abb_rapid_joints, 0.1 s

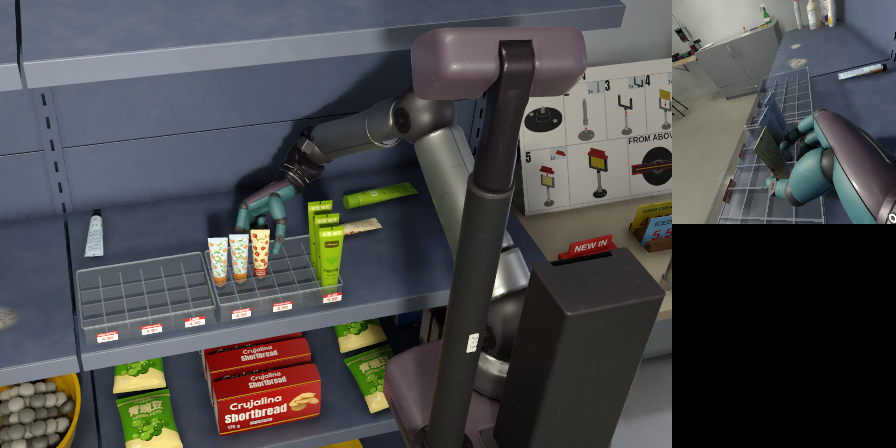R joints -13 52 5 75 54 84 -63, 449 306 919, -78 18 -59, 23 97 -1, 24, tips 15 19 125, 16 73 126, 7 44 64, -10 42 57, -22 41 51. Torso joints 609. Base. Camera -769 577 1967, 74 -25 -62, -29 -96 4
MoveAbsJ [-13.2,51.6,5.0,75.5,53.9,83.6,-62.6], vmax, fine, tool0;
g_MoveTo 24.3;
Set_thumb [15.3,19.2,124.5];
Set_index [15.6,72.6,125.8];
Set_middle [6.8,44.5,64.2];
Set_ring [-10.1,41.6,56.9];
Set_little [-22.2,40.7,51.4];
Set_torso [609.5];
Set_base [0.0,0.0,0.0];

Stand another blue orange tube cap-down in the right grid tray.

MoveAbsJ [-12.9,52.1,4.8,71.4,53.2,85.7,-60.3], vmax, fine, tool0;
g_MoveTo 33.2;
Set_thumb [14.9,13.8,124.5];
Set_index [14.7,80.2,125.7];
Set_middle [6.3,44.3,69.9];
Set_ring [-10.1,40.0,61.9];
Set_little [-21.2,39.2,56.0];
Set_base [-0.1,0.0,0.0];
